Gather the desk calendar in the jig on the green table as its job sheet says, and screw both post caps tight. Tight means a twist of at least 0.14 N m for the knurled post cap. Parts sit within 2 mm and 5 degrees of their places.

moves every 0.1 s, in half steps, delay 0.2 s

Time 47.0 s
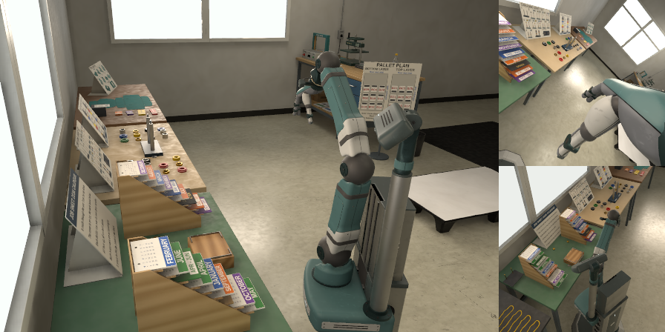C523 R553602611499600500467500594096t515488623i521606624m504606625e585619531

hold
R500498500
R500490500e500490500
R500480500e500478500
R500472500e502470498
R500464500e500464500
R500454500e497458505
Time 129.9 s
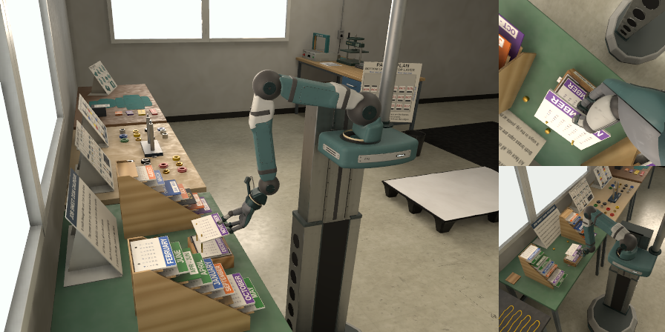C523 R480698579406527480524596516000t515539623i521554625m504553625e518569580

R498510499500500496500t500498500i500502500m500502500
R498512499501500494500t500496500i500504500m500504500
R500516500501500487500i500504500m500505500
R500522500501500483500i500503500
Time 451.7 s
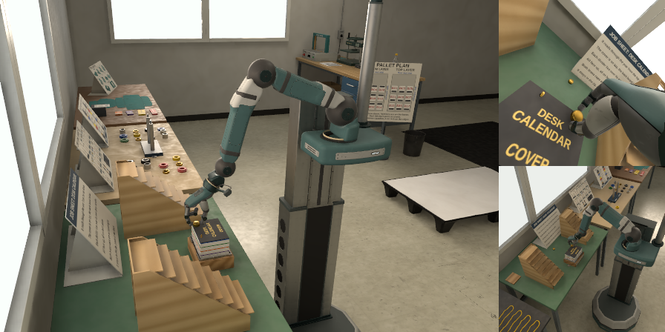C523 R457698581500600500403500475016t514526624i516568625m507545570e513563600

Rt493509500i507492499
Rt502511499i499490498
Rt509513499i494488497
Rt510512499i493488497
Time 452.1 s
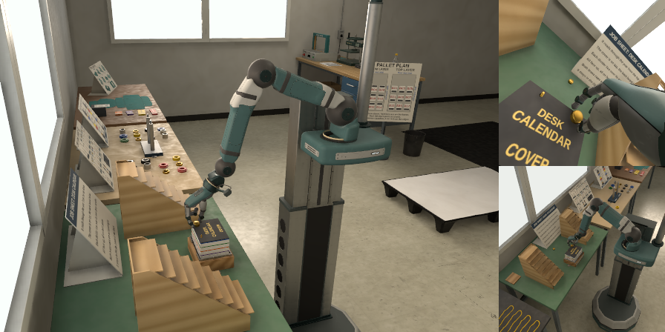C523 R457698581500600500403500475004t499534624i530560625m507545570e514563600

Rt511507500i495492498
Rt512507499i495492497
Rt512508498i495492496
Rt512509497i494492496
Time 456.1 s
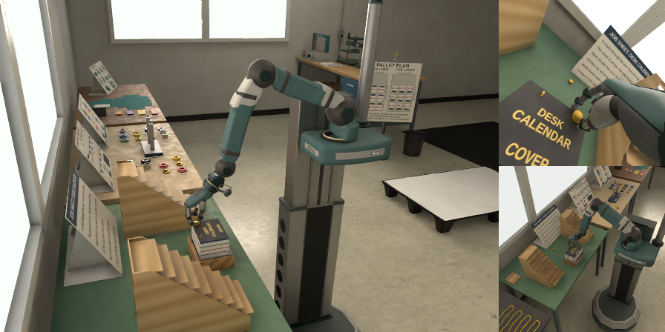C523 R457698581500600500403500475001t501536625i529558625m507545570e513563600

Ri495492497
Rt512509498i495492497
Rt512509497i494492496
Rt513510497i494491496
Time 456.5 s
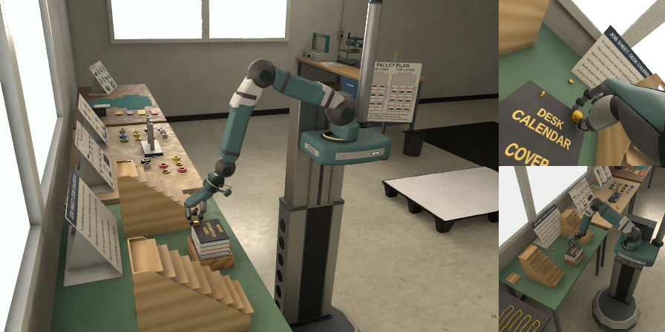C523 R456698581500600500403500475002t503534625i526558625m507545570e513563600

Rt513510497i494491496
Rt514511496i495490496
hold
Rt510499500i497502500
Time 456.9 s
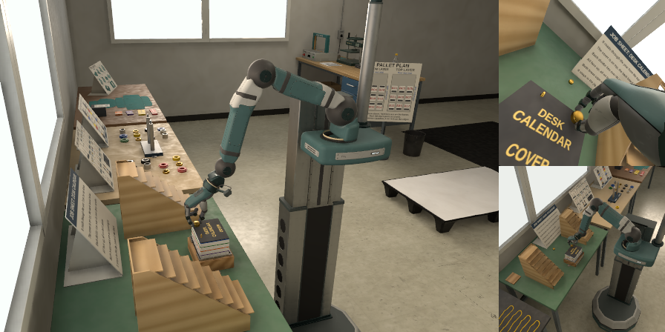C523 R457698581500600500403500475007t505532624i519562625m507545570e514563600

Rt509496500i499504500
Rt508495500i499506500
Rt501497500i501504500
Rt492499500i507501500
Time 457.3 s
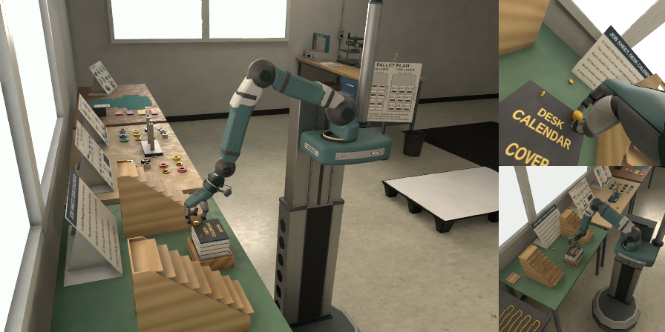C523 R457698581500600500403500475012t514528624i515566625m507545570e513563600

Rt486503500i512496500
Rt485507500i514493500
Rt491508501i508492500
Rt500510500i500491499
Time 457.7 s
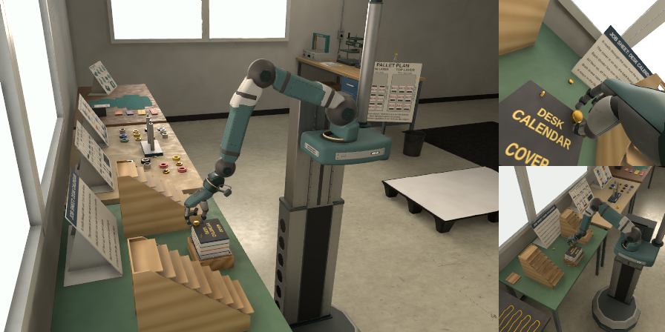C523 R457698581500600500403500475013t505527624i525566625m507545570e514563600

Rt508513499i494488497
Rt511513498i493488496
Rt511507499i495491497
Rt512507499i496492497
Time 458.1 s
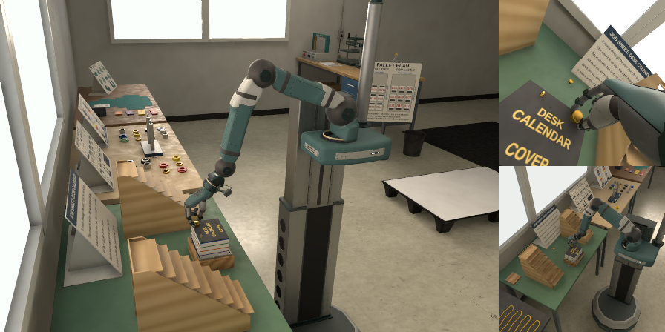C523 R457698581500600500403500475000t501536625i528558625m507545570e513563600

Ri495492497
Rt512508498i494492496
Rt513509497i494491496
Rt514510497i495491496
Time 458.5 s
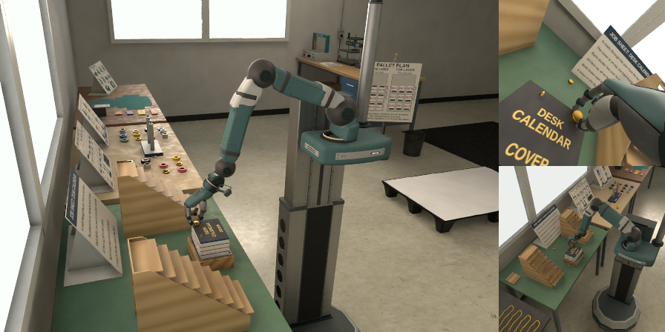C523 R457698581500600500403500475003t503534625i525559625m507545570e513563600

Rt514511496i495490496
Rt514512496
hold
Rt510497501i498503500
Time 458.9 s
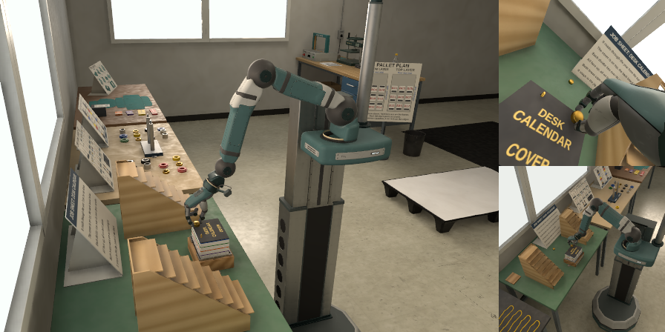C523 R457698581500600500403500475007t506531624i518562625m507545570e514563600

Rt508495501i498506500
Rt507495500
Rt496498500i504503500
Rt489501500i511498500
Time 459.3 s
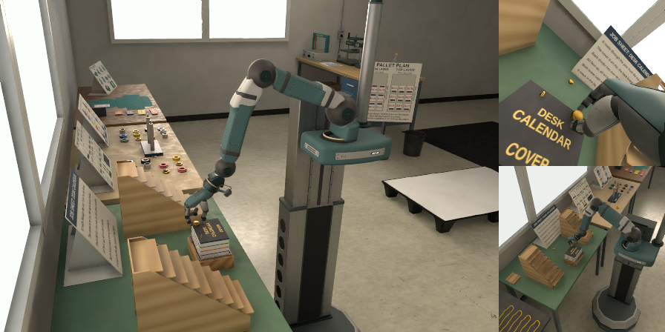C523 R457698581500600500403500475013t515527625i515566625m507545570e513563600

Rt485506500i514494500
Rt488508500i511492500
Rt496509500i503492499
Rt505511499i496489498
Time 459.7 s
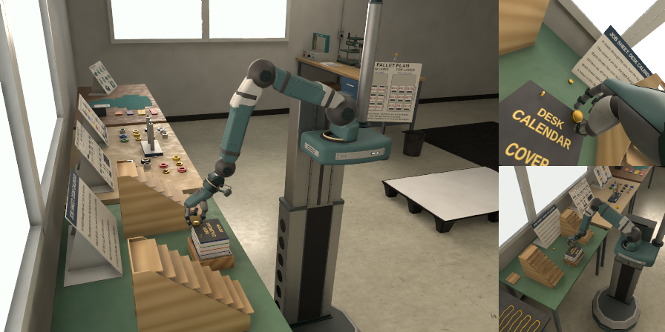C523 R457698581500600500403500475010t502529625i528564625m507545570e514563600

Rt510513498i493487496
Rt512508499i495491497
Ri495492497
Rt512507499
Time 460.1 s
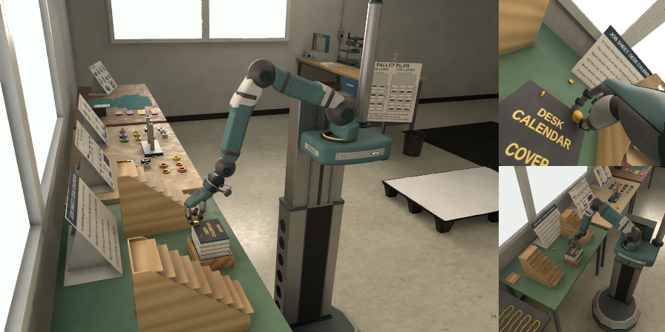C523 R457698581500600500403500475000t501536624i528558625m507545570e513563600

Rt512508498i495492496
Rt513509497i494491496
Rt513510497i494491496
Rt513511496i494490496
Rt514512496
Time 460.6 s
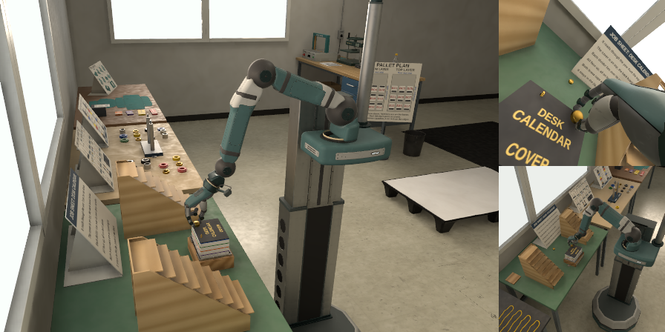C523 R457698581500600500403500475004t504533624i524560625m507545570e513563600

Ri497489496
Rt511499501i497502500
Rt509496501i498505500
Rt508495500i499506500
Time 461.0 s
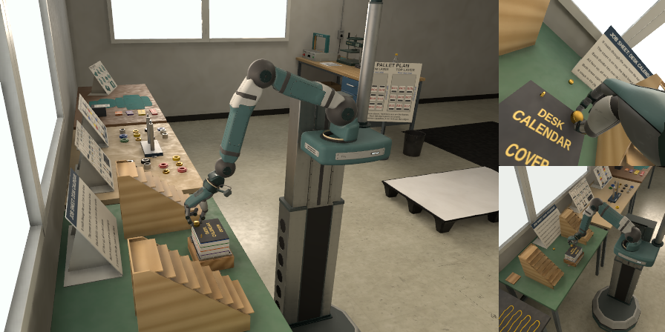C523 R456698581500600500403500475007t507531624i517562625m507545570e513563600

Rt499497500i502504500
Rt491500500i509500500
Rt485504500i513495500
Rt486508500i513493500
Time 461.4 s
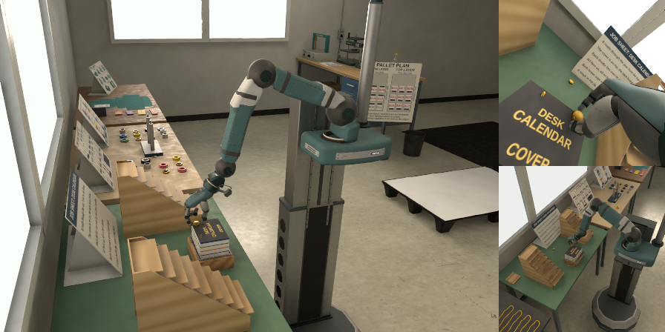C523 R457698581500600500403500475015t515526624i515568625m507545570e514563600

Rt493508500i507492500
Rt502511499i499490498
Rt509513499i493488497
Rt510512498i493488496
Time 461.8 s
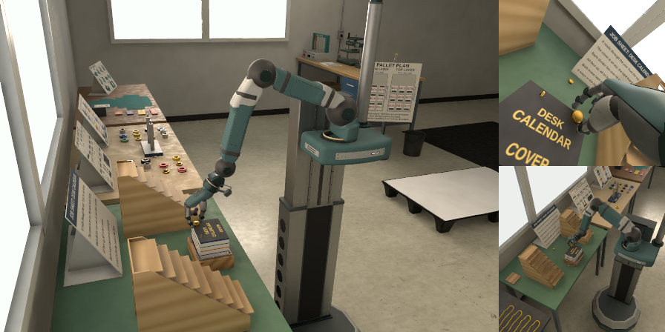C523 R457698581500600500403500475006t499532625i531562625m507545570e513563600

Rt511507499i495492497
Rt512507499i495492497
Rt513507498i495492496
Rt512509498i494492496
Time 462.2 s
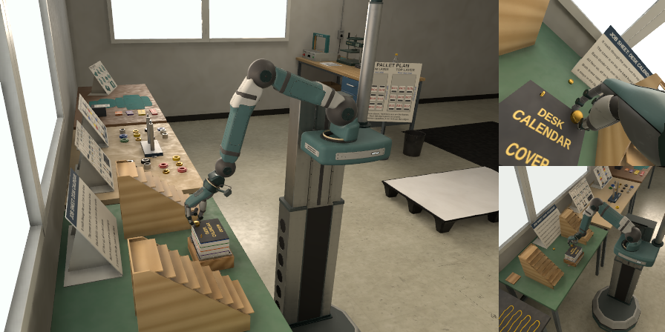C523 R457698581500600500403500475000t501536624i527558625m507545570e513563600

Rt513509497i494491496
Rt513510497i494491496
Rt514511496i495490496
Rt514512496
